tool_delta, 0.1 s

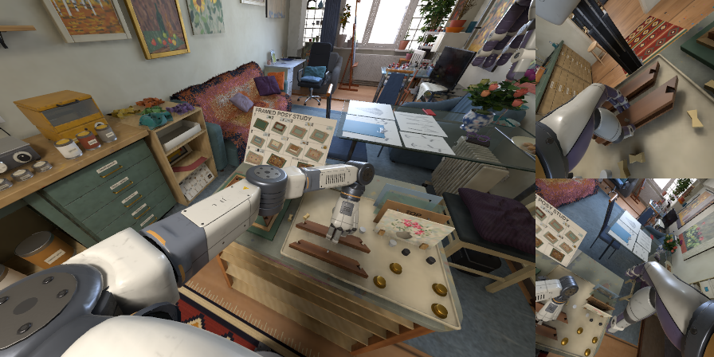R 373 51 339, 0 100 0, 42 0 91, 96, tips 15 -12 123, 21 106 124, 4 106 125, -13 107 122, -28 104 102. L 224 549 342, 0 100 0, 41 0 91, 30, tips 15 -24 124, 24 -69 125, 6 -69 125, -10 -40 59, -21 -40 53. Base. Head 25 41. Camera 594, 0 66 75, 100 0 0

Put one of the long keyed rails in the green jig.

R500500500 L508502465500500492485t502477493i499511497m500512496r500499498l500499499 B500500500
